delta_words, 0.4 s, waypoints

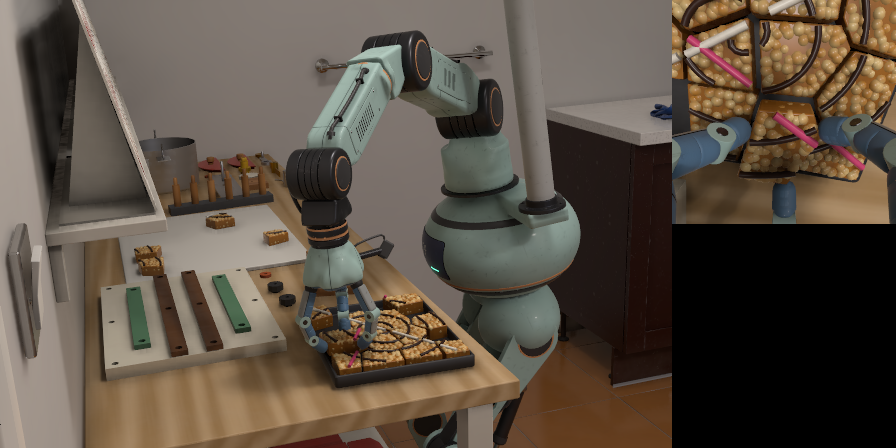R -19 520 1180, 8 100 2, -8 2 -100, 53, tips 0 -34 146, 30 18 146, -30 17 146. Base. Camera 1418, -2 28 96, 100 6 0

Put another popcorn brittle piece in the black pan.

R right 0 tipaway 0 open 5t500497500i503502500m497502500 B500500500
